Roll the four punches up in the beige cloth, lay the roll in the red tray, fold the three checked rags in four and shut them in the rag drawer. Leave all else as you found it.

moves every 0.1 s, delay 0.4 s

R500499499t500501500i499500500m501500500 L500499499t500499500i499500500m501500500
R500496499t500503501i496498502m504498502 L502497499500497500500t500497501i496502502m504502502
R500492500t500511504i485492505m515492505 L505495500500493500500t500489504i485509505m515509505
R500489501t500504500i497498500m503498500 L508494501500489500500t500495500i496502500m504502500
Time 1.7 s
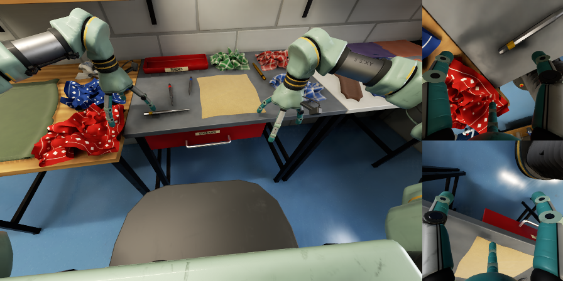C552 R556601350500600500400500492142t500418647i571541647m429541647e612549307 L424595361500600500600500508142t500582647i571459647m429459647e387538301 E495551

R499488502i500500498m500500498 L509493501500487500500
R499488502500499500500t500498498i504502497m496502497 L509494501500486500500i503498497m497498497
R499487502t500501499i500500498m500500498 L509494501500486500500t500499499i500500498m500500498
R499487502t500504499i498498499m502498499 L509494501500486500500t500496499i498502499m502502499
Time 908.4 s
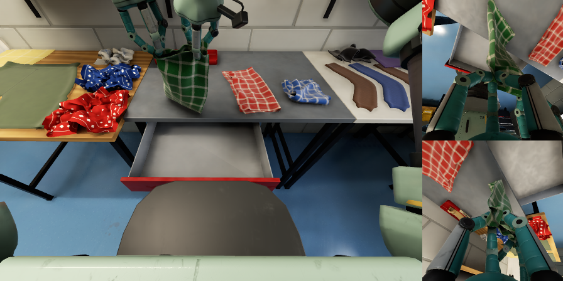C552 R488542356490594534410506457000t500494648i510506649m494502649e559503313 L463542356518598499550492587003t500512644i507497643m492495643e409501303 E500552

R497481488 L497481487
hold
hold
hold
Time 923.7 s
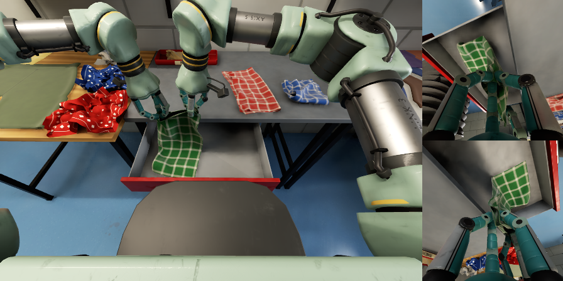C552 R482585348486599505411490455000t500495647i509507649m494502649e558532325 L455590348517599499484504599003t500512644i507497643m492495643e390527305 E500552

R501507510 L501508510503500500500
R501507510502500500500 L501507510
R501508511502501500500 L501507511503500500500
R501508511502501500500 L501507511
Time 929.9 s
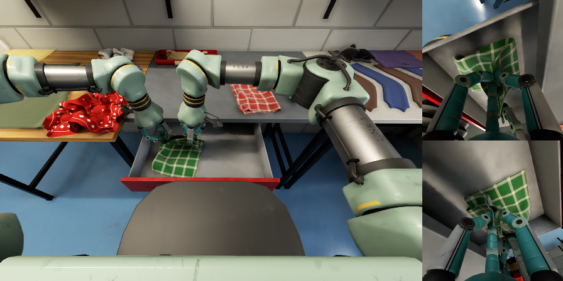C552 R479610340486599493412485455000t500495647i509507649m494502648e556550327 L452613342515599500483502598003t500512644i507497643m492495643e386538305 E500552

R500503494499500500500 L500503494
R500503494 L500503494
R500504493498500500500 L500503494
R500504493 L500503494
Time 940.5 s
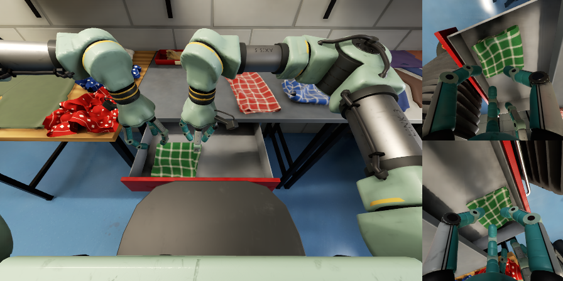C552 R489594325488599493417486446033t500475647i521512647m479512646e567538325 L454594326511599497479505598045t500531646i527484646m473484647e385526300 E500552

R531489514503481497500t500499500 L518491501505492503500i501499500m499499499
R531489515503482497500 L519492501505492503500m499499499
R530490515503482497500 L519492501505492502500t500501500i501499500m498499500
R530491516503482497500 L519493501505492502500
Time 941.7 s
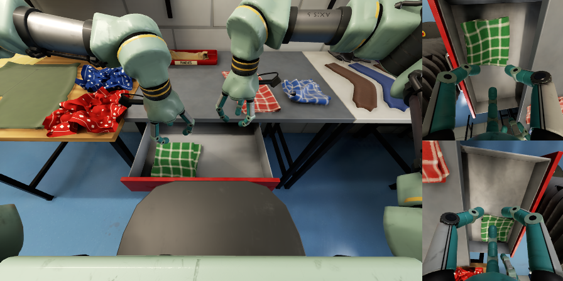C552 R518585342499600500464499407038t500473647i523514647m477513646e585524317 L471588328501599514454488588052t500534646i529483646m471483647e403517310 E500552

R528499519500482500500t500499500m499501500 L523499502506491499500t500502500i502499500m498499500
R528499519500482500500 L523499502506492498500
R527499520501482500500 L523499502506492498500t500502500i502499500m498499500
R527500520501482500500 L524499502507491497500
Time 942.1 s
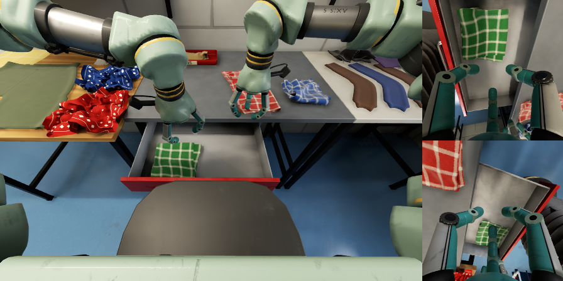C552 R527585348500600500483500401039t500472647i524514647m477514646e590524314 L478587329500598519445484582056t500536646i531482647m469482647e411515313 E500552

R527501520501482500500i501501500m499500500 L525499503507491497500t500503500i502499500m498499500
R527501521500482500500 L525499503508491497500
R527501521500481499500 L526499503508491497500t500503500i502499500m498498500
R527501522500481499500 L526499503509491496500i502499500
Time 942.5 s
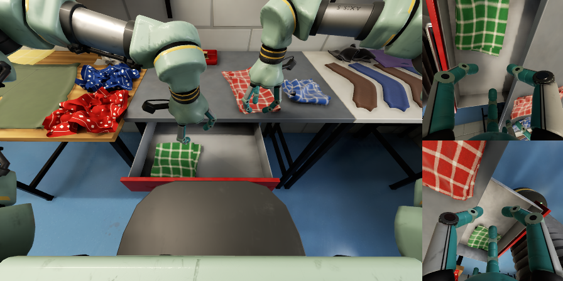C552 R536585355500600500504500400040t500472647i524514647m476514647e594524312 L485587330499597525437480575060t500538646i533481647m467481647e419514315 E500552

R527502522501481500500t500499500i501500500 L527499503509491496500t500502500i503499500m498498500
R526503522501481500500 L527499503509491495500i502499500m498499500
R526504522501481500500 L528499503509491495500t500502500i502499500m498499500
R526505523500480500500 L528500504509491495500m498499500
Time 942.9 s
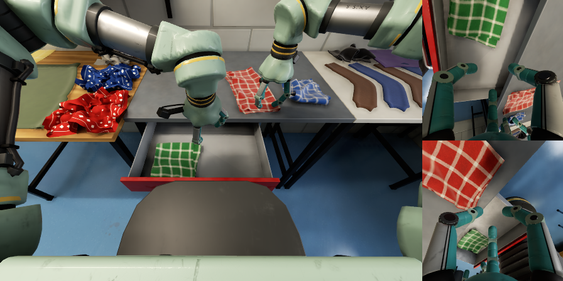C552 R545586362500600500524500403041t500472647i525514647m475514647e595524311 L494587332499594533429476566065t500541646i535480647m465480647e428514317 E500552

R525506524500480499500t500499500i501501500m499501500 L529500504509491495500t500502500i502498500m498499500
R525507524500480499500 L529500504510491494500i502499500m498499500
R520505520501484500500 L524499503508492495500
R513502512501490500500
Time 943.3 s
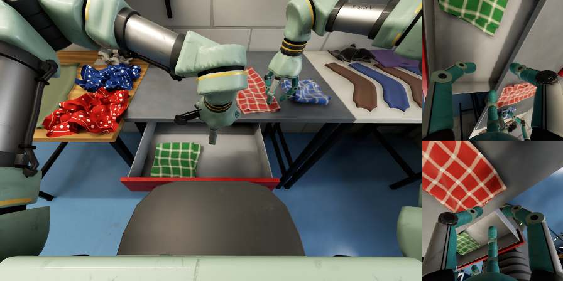C552 R554587370499600500545500410042t500471647i526514647m475514647e595526312 L503587334500590543422473556069t500543646i537479647m463478647e438514319 E500552

R505500504501495500500 L506498500503498498500
hold
hold
L499499499500500500500
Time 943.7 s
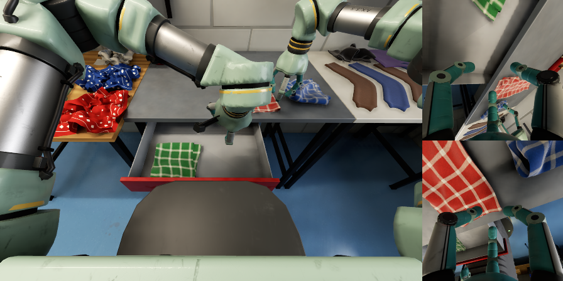C552 R562590377499600500562500422044t500470647i526515647m474515647e593528314 L512588336500586551415473545073t500544646i538478646m462478647e448515319 E500552

hold
hold
R498498499
hold
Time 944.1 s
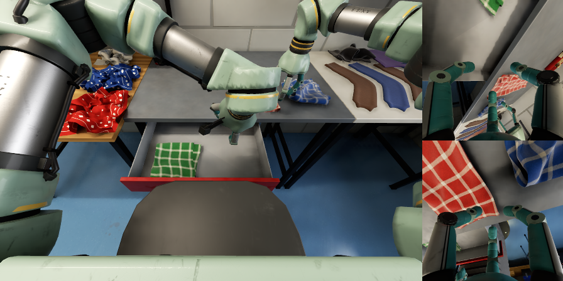C552 R563590378499600500564500423044t500470647i526515647m474515647e593528314 L513587336500585553414473544073t500544646i539478646m461477647e448515319 E500552

hold
hold
hold
R498507499500502500500
R496515500500504500500
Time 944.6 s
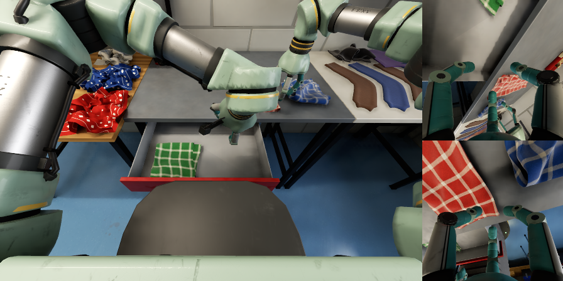C552 R563590378499600500564501423044t500470647i526515647m474515647e593528314 L513587336500585552414473544073t500544646i539478646m461477647e448515319 E500552

R496522501500506499500
R495523501500506499500
R495524501500506499500
R495523501500506500500
R497516500
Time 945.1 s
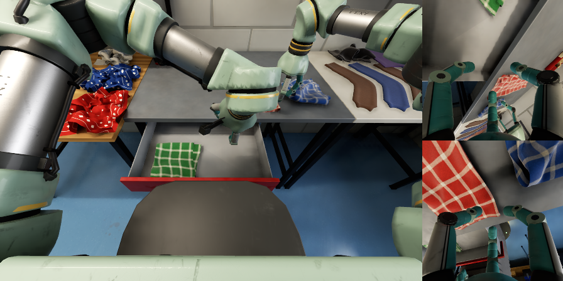C552 R562593378499600500562500422044t500470647i526515647m474515647e593530315 L513587336500585552414473544073t500544646i539478646m461477647e448515319 E500552

hold
R499502499
hold
hold
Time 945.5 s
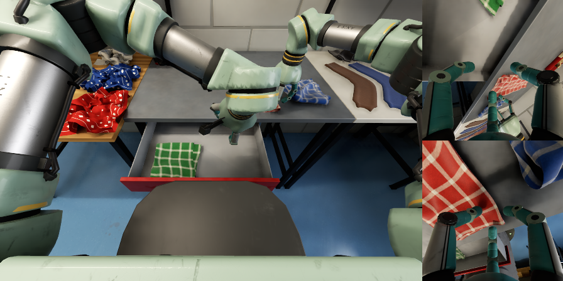C552 R561601379500600500557500418044t500470647i526515647m474515647e592535316 L513587336500585552414473544073t500544646i539478646m461477647e448515319 E500552

hold
hold
R499499498
R499501498
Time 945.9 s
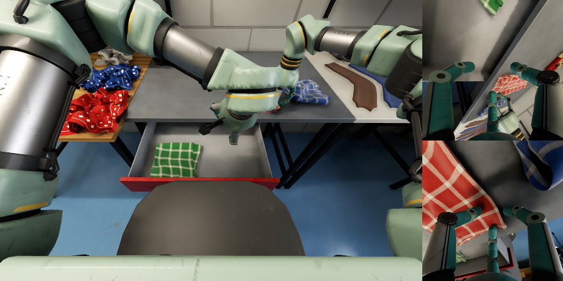C552 R561603379500600500556500417044t500470647i526515647m474515647e592535316 L513587336500585552414473544073t500544646i539478646m461477647e448515319 E500552

R499503499
R499504499
R499505499
hold
Rm499500501
R500504499t500501500i498499500m499499501
Rt500504499i495497498m503497499
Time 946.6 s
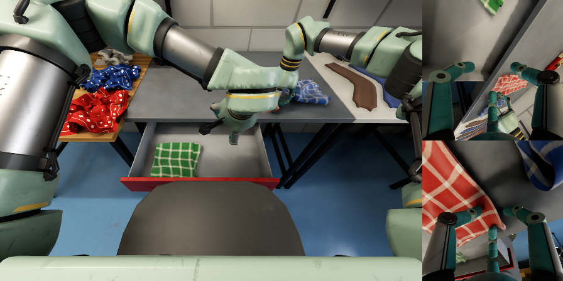C552 R561603379500600500556500417044t500470647i526515647m475515646e592536316 L513587336500585553414473544073t500544646i539478646m461477647e448515319 E500552

R500503499t500510497i488493495m510493496
Rt500515495i482490492m517490493
Rm515491494
R500502498t500511496i487493494m513492494
Rt500505499i495497499m505497499
